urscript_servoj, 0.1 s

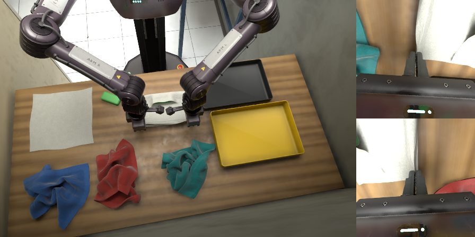R joints 101 20 -122 90 -61 8 70, 511 -97 36, 4 -1 -100, 100 0 4, 2. L joints 103 21 -124 88 -60 10 67, 522 109 39, 4 0 -100, -100 1 -4, 2. Torso joints 703. Base. Camera 838 -23 1012, -32 8 -94, 15 99 3
servoj([1.7682, 0.3479, -2.1299, 1.5650, -1.0705, 0.1447, 1.2149]) # right
rq_move(251) # right
servoj([1.7897, 0.3590, -2.1643, 1.5406, -1.0424, 0.1830, 1.1747]) # left
rq_move(250) # left
set_torso([0.703])
set_base([0.000, 0.000, 0.0000])

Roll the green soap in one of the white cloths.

servoj([1.8041, 0.3883, -2.1084, 1.6518, -1.0865, 0.1102, 1.2523]) # right
rq_move(248) # right
servoj([1.8337, 0.3969, -2.1419, 1.6296, -1.0670, 0.1479, 1.2126]) # left
rq_move(243) # left
set_base([0.000, 0.000, 0.0002])
